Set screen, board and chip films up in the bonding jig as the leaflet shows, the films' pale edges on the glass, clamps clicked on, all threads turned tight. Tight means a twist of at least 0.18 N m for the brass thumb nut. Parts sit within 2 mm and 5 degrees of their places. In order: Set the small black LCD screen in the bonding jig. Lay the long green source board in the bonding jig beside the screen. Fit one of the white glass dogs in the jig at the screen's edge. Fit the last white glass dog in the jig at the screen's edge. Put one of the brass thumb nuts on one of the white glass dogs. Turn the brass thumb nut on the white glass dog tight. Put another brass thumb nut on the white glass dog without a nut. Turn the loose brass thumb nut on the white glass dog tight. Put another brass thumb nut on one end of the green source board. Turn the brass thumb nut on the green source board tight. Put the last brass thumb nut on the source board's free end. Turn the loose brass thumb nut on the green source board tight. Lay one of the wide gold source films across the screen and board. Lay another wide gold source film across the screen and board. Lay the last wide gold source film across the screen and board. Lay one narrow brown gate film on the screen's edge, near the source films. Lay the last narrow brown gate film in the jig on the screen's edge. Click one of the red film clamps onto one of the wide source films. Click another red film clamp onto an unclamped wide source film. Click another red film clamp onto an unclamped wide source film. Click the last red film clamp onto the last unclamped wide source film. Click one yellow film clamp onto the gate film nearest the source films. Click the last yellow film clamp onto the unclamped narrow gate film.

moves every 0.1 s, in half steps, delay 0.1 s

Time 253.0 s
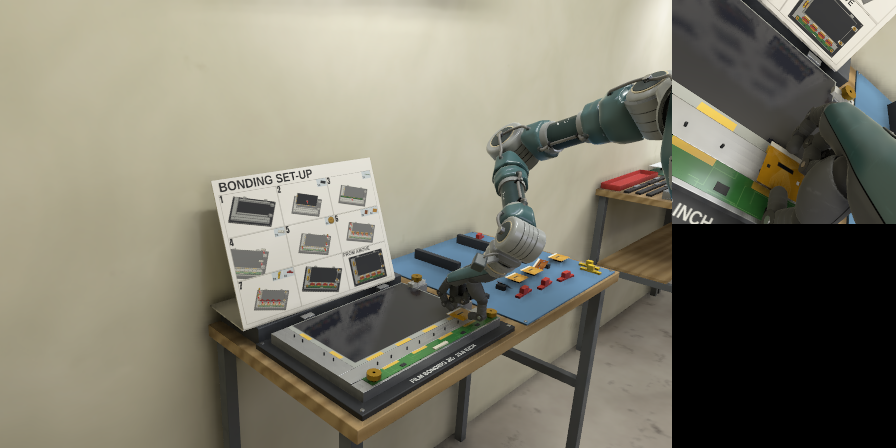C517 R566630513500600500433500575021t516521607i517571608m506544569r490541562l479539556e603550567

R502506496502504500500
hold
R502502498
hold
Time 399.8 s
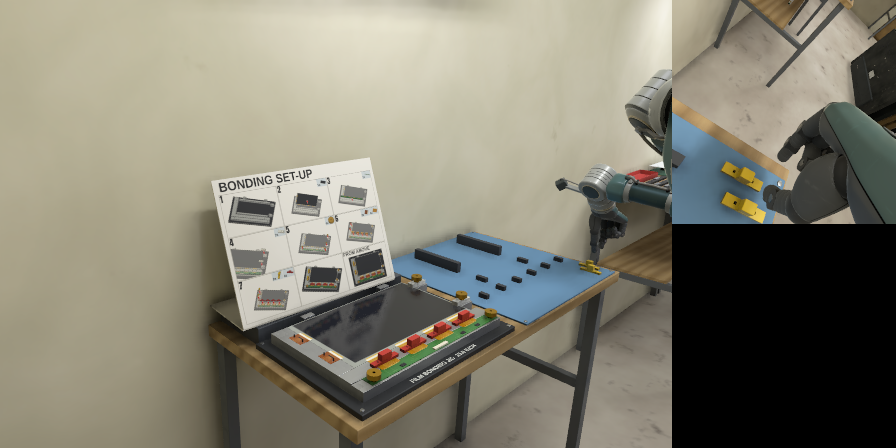C517 R678622603500600500574500567015t515526624i515567625m506544574r490540566l479539560e708575517

hold
hold
R496498498
R494498498
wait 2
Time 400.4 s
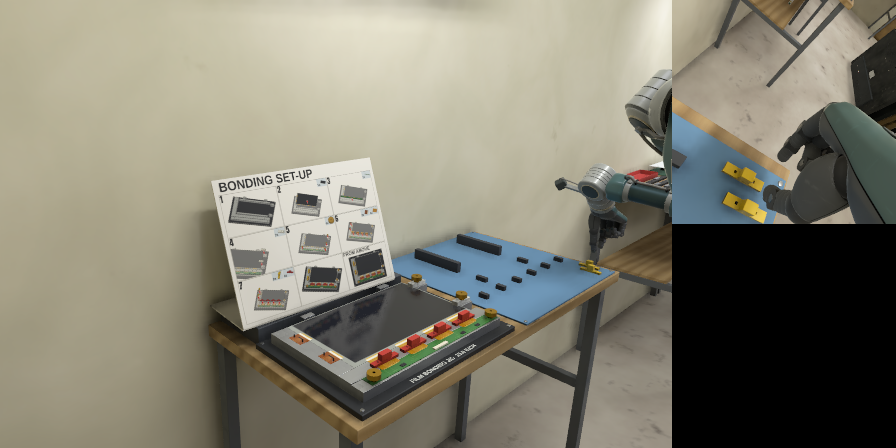C517 R678622603500600500574500567015t515526624i515567625m506544574r490540566l479539560e708575517

hold
R492514502
R489528509
R487540513
R489544511500498500500
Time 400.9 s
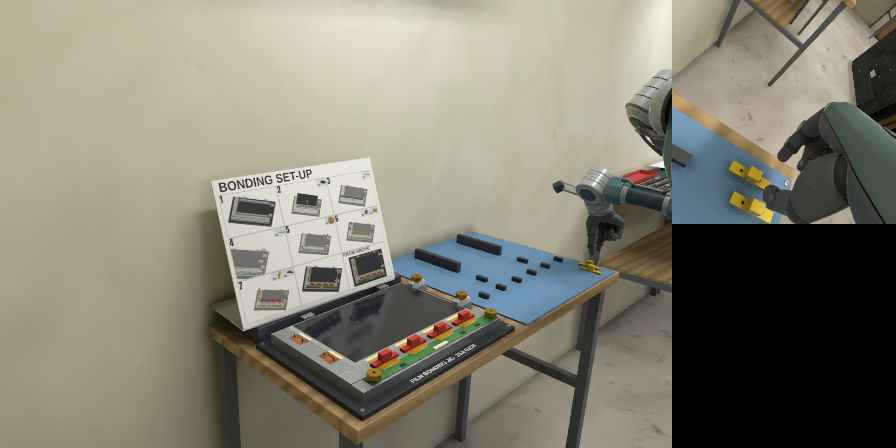C517 R677625604500600500574500567015t515526624i515567625m506544574r490540566l479539560e706576518

R492538502
R496526498500500500500
R498514498
hold
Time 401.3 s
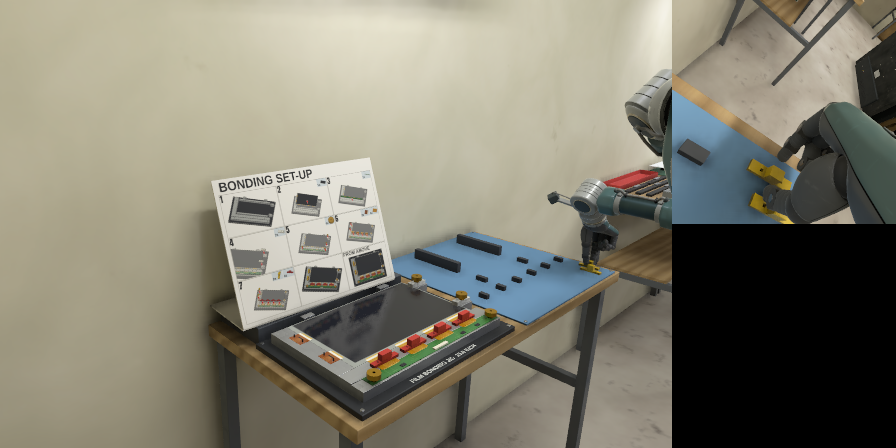C517 R675632606500600500574501567015t515526624i515567625m506544574r490540566l479539560e703579519

hold
hold
Rt500506500i500496500
hold
Rt500506500i500495500
